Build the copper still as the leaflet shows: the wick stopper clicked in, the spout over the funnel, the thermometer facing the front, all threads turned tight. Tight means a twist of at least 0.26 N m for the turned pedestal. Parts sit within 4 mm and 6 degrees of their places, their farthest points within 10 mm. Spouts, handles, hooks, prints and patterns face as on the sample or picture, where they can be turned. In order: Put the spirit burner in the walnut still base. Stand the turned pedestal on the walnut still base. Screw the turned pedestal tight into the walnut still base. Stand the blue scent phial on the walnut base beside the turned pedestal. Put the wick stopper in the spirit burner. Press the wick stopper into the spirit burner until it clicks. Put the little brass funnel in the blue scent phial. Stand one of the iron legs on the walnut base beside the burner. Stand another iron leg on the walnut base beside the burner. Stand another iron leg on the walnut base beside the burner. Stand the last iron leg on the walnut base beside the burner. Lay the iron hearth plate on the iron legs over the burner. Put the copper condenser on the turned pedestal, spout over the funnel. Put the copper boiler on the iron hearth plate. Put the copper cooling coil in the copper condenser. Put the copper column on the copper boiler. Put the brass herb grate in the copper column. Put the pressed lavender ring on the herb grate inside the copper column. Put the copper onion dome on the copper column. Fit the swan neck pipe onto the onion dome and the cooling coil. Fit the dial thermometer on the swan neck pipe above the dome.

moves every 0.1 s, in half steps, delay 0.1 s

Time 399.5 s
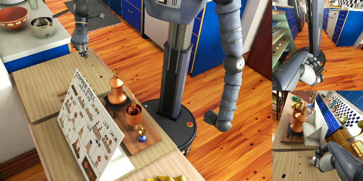C544 R435680507499600500496500400007t516536624i524558625m506557626r490543556l478542551e423596602 L618776478547579540565499424037t515479624i521428626m504427625r487427621l472425609e614672474

R535466484501460497500
R535468484499460498500
R534468482500462500500
R534470482500462500500
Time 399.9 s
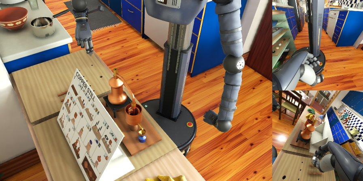C544 R443672503500600500525500403007t516536624i524558625m506557626r490543556l478542551e422597600 L618776478547579540565499424037t515479624i521428626m504427625r487427621l472425609e614672474

R533474480500462500500
R532476479500462500500
R532476479500462500500e482520459
R532478479502462499500e483516456 Le503500501
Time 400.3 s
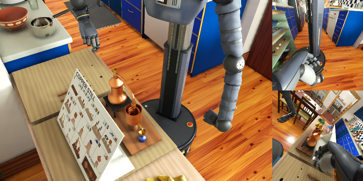C544 R450666499499600500551500414007t516536624i524558625m506557626r490543556l478542551e420602594 L618776478547579540565499424037t515479624i521428626m504427625r487427621l472425609e614672474

R529480475500462500500
R529482475500464500500
R528484474502464499500
R527486472502462499500
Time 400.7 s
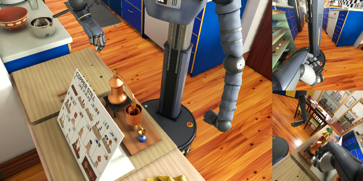C544 R456661494499600500573500432007t516536624i524558625m506557626r490543556l478542551e416606584 L618776478547579540565499424037t515479624i521428626m504427625r487427621l472425609e614672474

R526486470499462498500
R526488470499464498500
R525490468500464500500
R523490468501462502500
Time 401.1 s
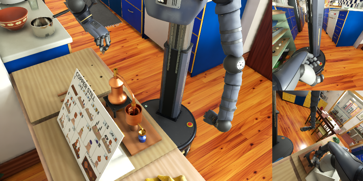C544 R462658487500600500590500455007t516536624i524558625m506557626r490543556l478542551e414611570 L618776477547579540565499424037t515479624i521428626m504427625r487427621l472425609e614672474

R523492468500462500500
R522494466500462500500
R521494464500462500500
R521496464500464500500e511502426
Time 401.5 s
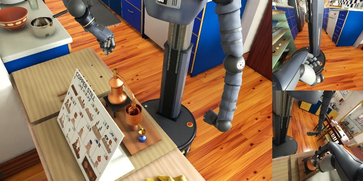C544 R467657480500600500599500483007t516536624i524558625m506557626r490543556l478542551e414615553 L618776477547579540565499424037t515479624i521428626m504427625r487427621l472425609e614672474

R521498464500464500500
R520498463500462500500
R518498461500462500500
R517498459500462500500
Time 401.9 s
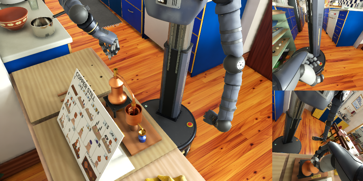C544 R472656472500600500599500511007t516536624i524558625m506557626r490543556l478542551e418616537 L618776477547579540565499424037t515479624i521428626m504427625r487427621l472425609e614672474

R516500457500462500500
R516502457500464500500
R516502457498466501500
R514500461499470503500
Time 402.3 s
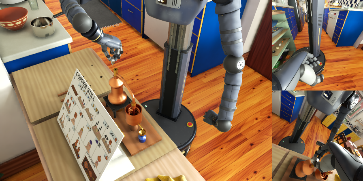C544 R475656463501600501592499539007t516536624i524558625m506557626r490543556l478542551e425617521 L618776477547579540565499424037t515479624i521428626m504427625r487427621l472425609e614672474

R509500476501482502500
R502500492500494500500
hold
hold
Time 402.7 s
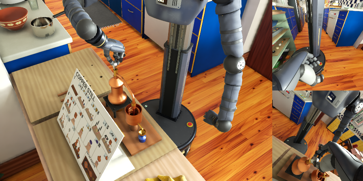C544 R477656457500600501585500552007t516536624i524558625m506557626r490543556l478542551e430616512 L618776477547579540565499424037t515479624i521428626m504427625r487427621l472425609e614672474

hold
hold
R503500501501494497500
R504500502502490496500
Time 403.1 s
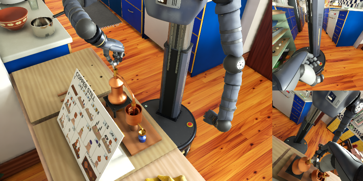C544 R477656457500600500586500552007t516536624i524558625m506557626r490543556l478542551e430616513 L618776478547579540565499424037t515479624i521428626m504427625r487427621l472425609e614672474

R504500502504490495500
R502500503503490493500
hold
hold
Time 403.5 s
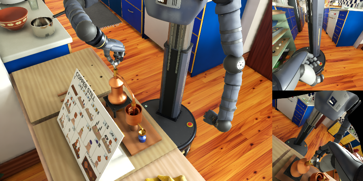C544 R478656458504600503581496558007t516536624i524558625m506557626r490543556l478542551e431617511 L618776477547579540565499424037t515479624i521428626m504427625r487427621l472425609e614672474

hold
R500498500501500502500
R502496499t500517494i498492497m500490495
R502500499
R500508500
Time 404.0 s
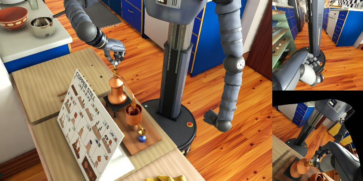C544 R478656458503600503581495559007t516536624i524558625m506557626r490543556l478542551e432617511 L618776478547579540565499424037t515479624i521428626m504427625r487427621l472425609e614672474

R498512501
R498510501
R500510500e498496501
R500514500
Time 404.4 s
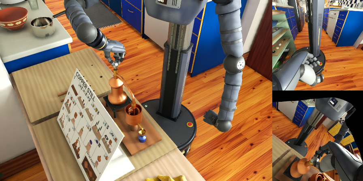C544 R478658458504600503581495559006t515536624i523558625m507557626r490543556l478542551e432617511 L618776478547579540565499424037t515479624i521428626m504427625r487427621l472425609e614672474

R497516499
R497516499
hold
hold
